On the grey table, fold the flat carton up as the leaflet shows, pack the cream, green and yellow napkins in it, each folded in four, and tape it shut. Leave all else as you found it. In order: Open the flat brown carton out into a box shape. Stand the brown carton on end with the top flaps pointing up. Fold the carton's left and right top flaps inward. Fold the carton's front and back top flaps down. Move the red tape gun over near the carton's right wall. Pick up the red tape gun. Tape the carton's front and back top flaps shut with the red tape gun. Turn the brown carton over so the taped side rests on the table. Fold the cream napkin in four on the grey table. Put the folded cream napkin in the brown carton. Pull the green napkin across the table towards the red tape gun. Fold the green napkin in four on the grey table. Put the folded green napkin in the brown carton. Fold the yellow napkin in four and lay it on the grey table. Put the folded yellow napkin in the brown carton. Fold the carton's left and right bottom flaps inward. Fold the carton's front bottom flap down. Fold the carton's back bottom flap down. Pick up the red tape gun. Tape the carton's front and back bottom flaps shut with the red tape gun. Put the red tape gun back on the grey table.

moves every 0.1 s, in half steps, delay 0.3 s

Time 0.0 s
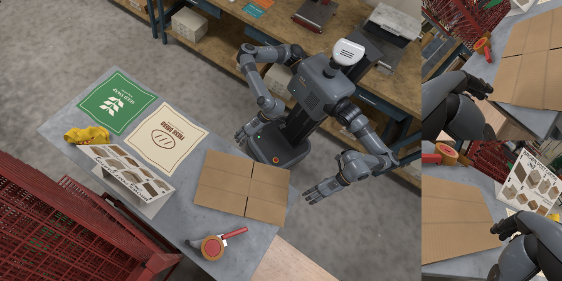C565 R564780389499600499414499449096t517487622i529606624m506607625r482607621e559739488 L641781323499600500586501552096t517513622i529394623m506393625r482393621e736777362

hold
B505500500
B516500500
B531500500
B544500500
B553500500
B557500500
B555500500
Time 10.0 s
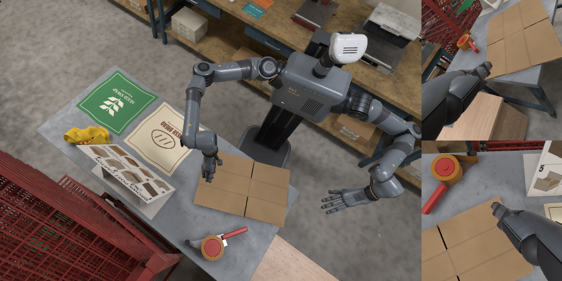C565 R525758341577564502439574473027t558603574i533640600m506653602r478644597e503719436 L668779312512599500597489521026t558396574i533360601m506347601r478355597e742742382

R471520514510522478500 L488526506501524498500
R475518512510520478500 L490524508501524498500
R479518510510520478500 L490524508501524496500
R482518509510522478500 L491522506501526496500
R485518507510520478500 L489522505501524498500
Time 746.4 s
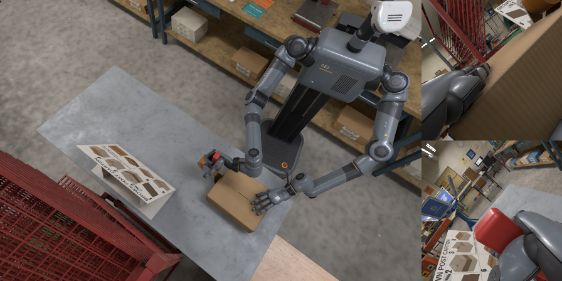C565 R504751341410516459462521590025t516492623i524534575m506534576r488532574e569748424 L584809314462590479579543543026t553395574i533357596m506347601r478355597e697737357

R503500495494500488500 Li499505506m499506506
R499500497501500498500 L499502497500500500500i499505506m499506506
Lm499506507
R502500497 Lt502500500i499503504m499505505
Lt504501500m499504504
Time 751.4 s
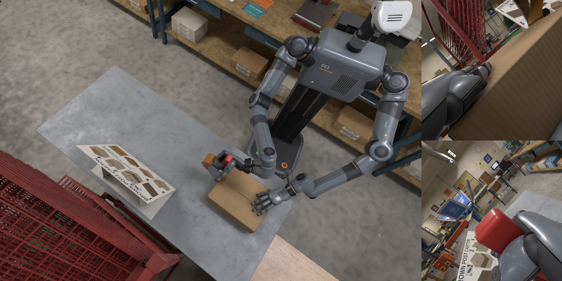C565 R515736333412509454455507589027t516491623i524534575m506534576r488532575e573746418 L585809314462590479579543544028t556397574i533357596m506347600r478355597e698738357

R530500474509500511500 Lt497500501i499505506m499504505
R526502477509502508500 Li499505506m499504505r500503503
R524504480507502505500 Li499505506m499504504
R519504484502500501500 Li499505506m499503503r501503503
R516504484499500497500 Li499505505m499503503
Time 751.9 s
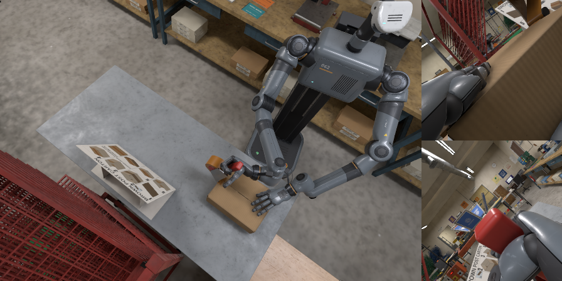C565 R523735327411500455455492589026t516491623i524534575m506534576r488532574e576743414 L585809314462590479579543544028t555396574i533357596m506347601r478356597e698738357

R515504486 Li499504504m499503504
R514504487 Li499504504m499503504
R510506490 Li499505505m499504504
R504508491 Lt499499499i499505505m499504504
Lt499499499i499505506m499504504
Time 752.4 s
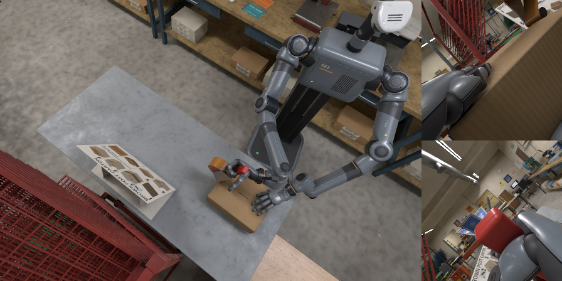C565 R527734324411499454455489589026t516491623i524534575m506534576r488532574e578741412 L585809314462590479579543544028t555396574i533357596m506346601r478356597e698738357

Li499505506m499504505r501504504
Lt498500500i499505506m499504505
Lt499500500i499505506m499505505r501504505
R499510497 Li499505506m499504504r501505505
R502510494 Li499505505m499505505
R505510489 Li499504505m499505505r501504505
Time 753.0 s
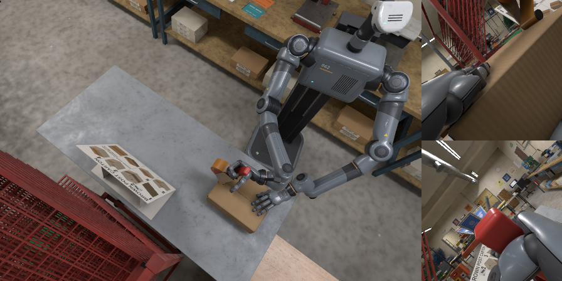C565 R528734323411500454455490589026t517491623i524534575m506534576r488531574e580740410 L585810314462590479579543543027t554395573i533357596m506346601r478356596e698738357

R507510486 Li499504504m499505505
R511508484 Lt503501501i499505505m499505506
R514508480 Lt504501501i499506506m499506507
R514510480498502496500 Li499506506m499505506
R515510481 Lt502500500i499504504m499504505
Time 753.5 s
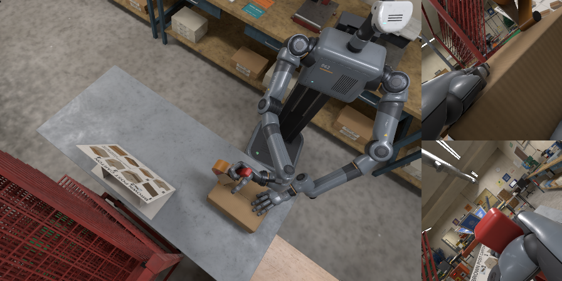C565 R530734321411500455455490589026t517491623i524534575m506534576r488531574e582738408 L585809314462590479579543543027t553396573i533357596m506347601r478356597e698738357

R515508481 Li499504503m499504504
R515510481497500498500 Li499504503m499504504
R518510481 Lt501500500i499504502m499503503r501503503
R517510483 Li499503501m499503504r500502502
R517510483499500497500 Li499502500m499504504
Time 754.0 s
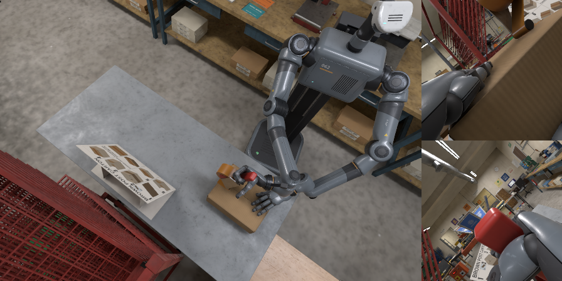C565 R535734317411501455455491589026t517492623i524534575m506534575r488531574e588733403 L585809314462590479579544543027t558397574i533358598m506348602r478357598e698738357

R516510484498500496500 Lt501500500i499504502m499504505
R515510486 Lt499500500i499504503m499505505
R514510487 Li499503502m499505505
R511510488e519460479 Lt499500500i499503503m499505505r501504504
R506510492e514462483 Li499503504m499505505
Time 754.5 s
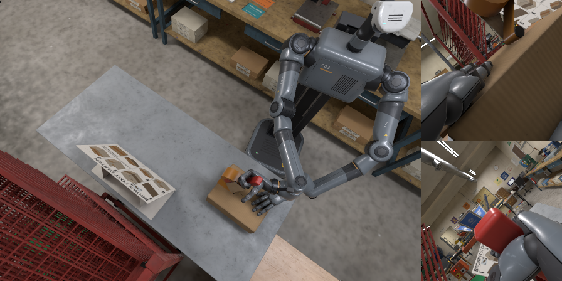C565 R540734313411501454455493589026t517492623i524534575m506534575r488531574e593727399 L585810314462590479579543543028t559397574i533358595m506346601r478355596e697738357

Re510476490 Lt497499500i499503504m499505506
R498510499e505492493 Lt499500500i499503504m499505506e489494498
Re502502497 Lt498500500i499503505m499506506
Re498502499 Lt498500500i499503505m499506506r501504505
R497510498e499502497 Lt501500500i499504505m499506506
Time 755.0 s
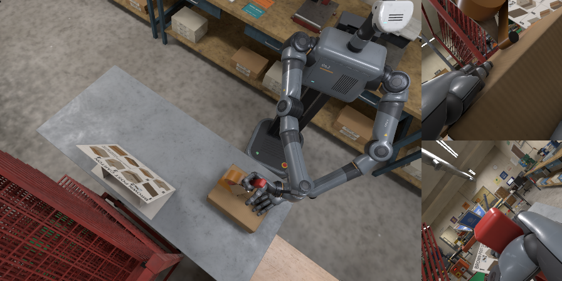C565 R542734311411501455455493589026t517492623i524534575m506534575r488531574e596720396 L585810314462590479579543543028t558397574i533358595m506346600r478355596e697739358

Re501502498 Li499504505m499506506
Re501502498 Li499504505m499506507
Re501502498 Lt499500500i499504505m499506507
Re501504498 Lt500500501i499504505m499506507r501504505
R494506501499502497500 Li499504504m499506507
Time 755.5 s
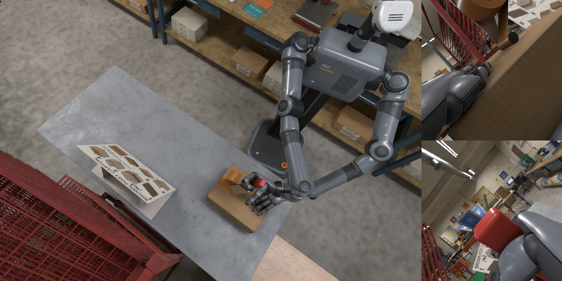C565 R542734311411501454454493589026t517492623i524534575m506534575r488531574e597720396 L585809314462590479579543543028t557396574i533357596m506347601r478356597e697738358

R489496505498504496500 Li499504504m499506507r501504504
R483482510495504494500 Lt501500500i499503504m499506506r501505505
R475468515491502489500 Lt502500499i499504505m499506506
R469460517490502486500e450526524 Lt502501499i499503504m499506506r501504504
R466456521490502486500r500501496e452514520 Lt499500500i499503504m499506506
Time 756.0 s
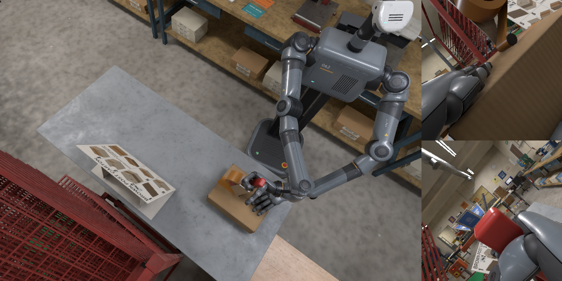C565 R542733312410503456456495590025t517492623i524534575m506533575r488530572e593723397 L585809314462590479579544543028t557397575i533358596m506347601r478356597e698738358

R469456520490500486500e458512519 Lt501500500i499503503m499506506
R469458520491500484500e463506518 Lt500499500i499504505m499506506
R468460519491500484500e468500514 Li499504504m499506506
R468462519491500484500 Li498507507m499505506
R470464518490500486500 Lt501501500i499503503m499506506r501503503
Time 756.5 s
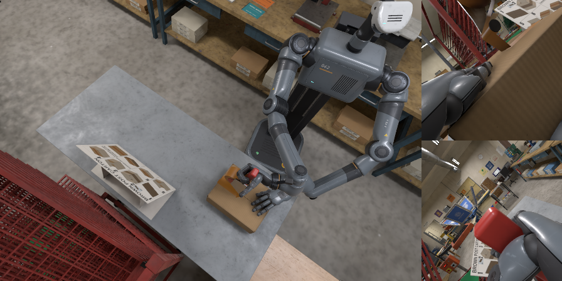C565 R534722318411510456457510590025t517493623i524534575m506533575r488530572e581728403 L585809314462590479579544543028t559397574i533357597m506347601r478356597e698738357

R476466513492500490500e492502504 Lt500500501i499503502m499505506
R483474507496500492500e503502499 Li499502501m499505505r501503503
R489484505497502493500 Li499502501m499505505
R493490503499502494500 Li499502501m499505505
Li499502501m499504505
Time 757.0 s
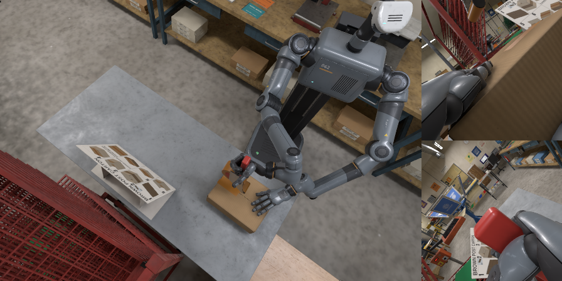C565 R527713323412516455459523588025t517493623i524534575m506533575r488530572e577729405 L585809314462590479579544543028t559397574i533358598m506348602r478357598e698738357

Li499502500m499504505
Li499502500m499504505
Lt499499500i499504502m499504504
Li499503501m499503504
Li499502501m499503504r501504505
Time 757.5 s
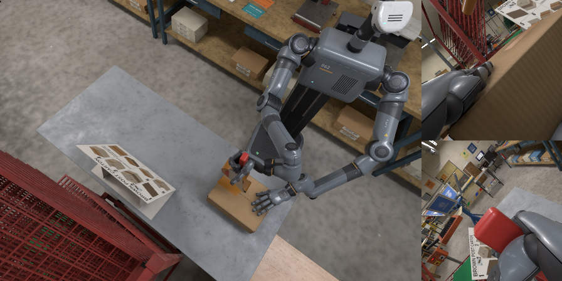C565 R526711323412518455460525588025t517493623i524534575m506533575r488530572e577728405 L585809314462590479579544543029t559397574i533357596m506347601r478356597e698738357

R496500499 Lt501500500i499502501m499504504
Lt499500500i499502502m499506506r501504505
Lt499500500i499502503m499505505r501504505
R499502497 Lt499500500i499502503m499506506r501504505
Lt501500500i499502504m499506506r501504505
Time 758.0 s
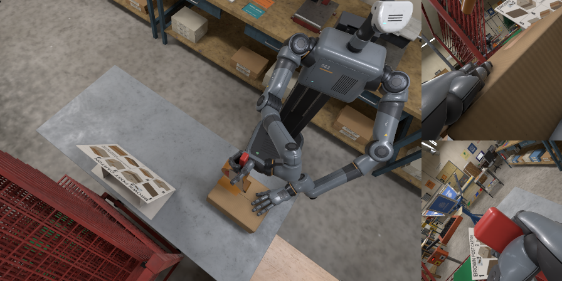C565 R525711324412517455460525588025t517493623i524534575m506533575r488530572e576728405 L585810314462590479579543543028t559397574i533358594m506346600r478355596e697738357

R499502497501498498500 Lt497499500i499502504m499506506r501503504
R504500488498494499500 L498510503t499500500i499502504m499506506r501503503
R508500474496490502500 L499502504506500492500t499500500i499504505m499506507r501503504
R515498457491486506500 L497488505506500492500i499503504m499507507r501504505
R520496446489480509500 L494478508504500491500t501500500i499502503m499506506r501502503
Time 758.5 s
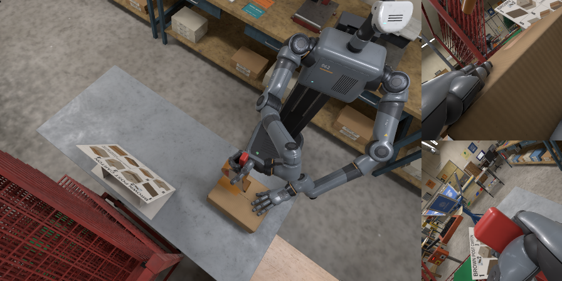C565 R526711323413517453458525587025t517493623i524534575m506533575r488530572e577729405 L585809314462590479579543543027t557396574i533357596m506347601r478356597e697736356

R524492444487478508500 L487478515503498492500i499500500m499504503
R526490445485478507500 L479484520503494495500i500498498m499500500r500498498
R523490445485476507500 L473492525501494498500i500497497m500496497r500497496
R523492445487476508500 L470496526498494499500m500496496
R523490445484476509500 L467498526498494499500m500496496r500497496e457484507
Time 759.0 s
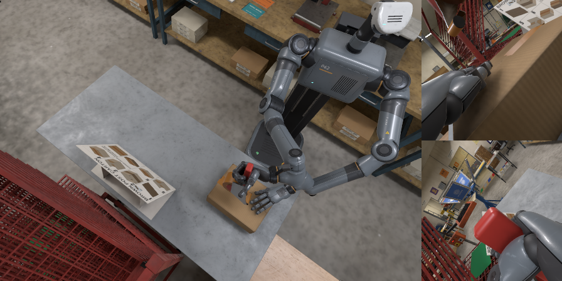C565 R531709308422504438442530576025t517493623i524534575m506533575r488530572e581727402 L582805317466592481579538547024t558397574i533360599m506353607r479360602e691722351

R523488445485476507500 L467500526500494500500r500497496e460488509
R521490449487476505500 L467500526499494502500e463496511
R521490449487476505500 L466498528
R522490450485476504500 L466498528499496502500
R521490452485476504500e503484495 L467500526499494502500
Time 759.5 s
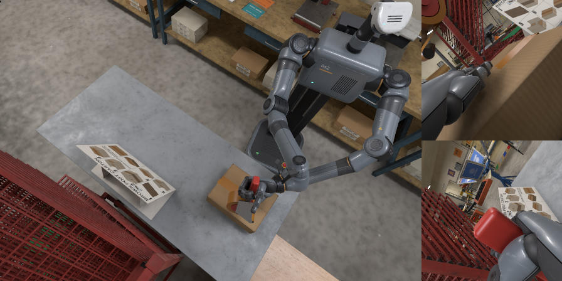C565 R538707293437490423425534557025t517493623i524534575m506533575r488530572e584725400 L573805324468592479577539551028t558397574i533357597m506347602r479359601e681719353

R520490453486474503500e499484494 L467500526499494502500
R519492455486474503500e501486496 L467498526498494499500
R520492458487474501500e503486495 L466498528498494499500
R521492459488474499500e503484495 L466500528500494500500
R522492462488474499500 L469500527500494500500
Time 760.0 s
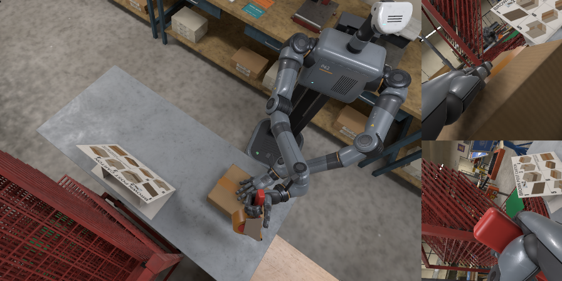C565 R544705279457476413413537533025t517493623i524534575m506533575r488530572e586721398 L564805330468592477574539555028t558397574i533357597m506347602r479359601e672720357

R522494464488474499500 L469502527499494502500
R521494466488474499500 L469502524499494502500
R521494466489472498500 L470504526500492500500e465510529
R520492470491472496500 L474508521500492500500
R521494473491474496500 L478512519498492499500
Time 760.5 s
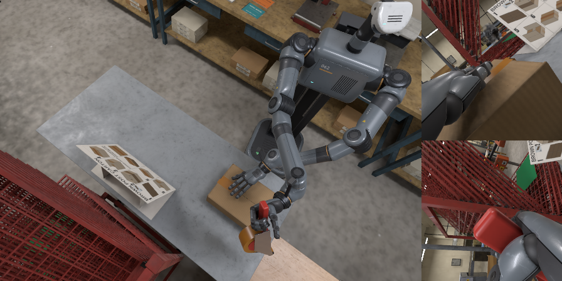C565 R551704268478466409409540507025t517493623i524534575m506533575r488530572e587717397 L555805337469592475571540559028t558397574i533357597m506347602r479359601e664723364

R520494478491474496500 L489516512
R523494477493472495500 L495518507
R521496480493472495500 L501520503r500498497e505528513
R520496482493472495500 L501520503r500498497e506528512
R517498483495472494500 Le507520507
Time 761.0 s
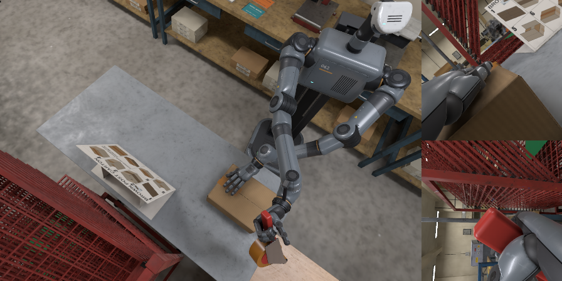C565 R557703260500459409412543481025t517493623i524534575m506533575r488530572e587713396 L550808340471592472567540562028t558397574i533357596m506347601r478357598e658727371

R517496483496472495500 L502514504r500499498
R519496486496472495500 L507512505i500502502m500502503r500500499
R521496490496472495500 L510512507505504496500m500503504r500500498e515508493
R525496493498472496500 L514512512505506496500r500501499
R525492495499472497500 L520512516504506498500i500503503m500503503r500501499
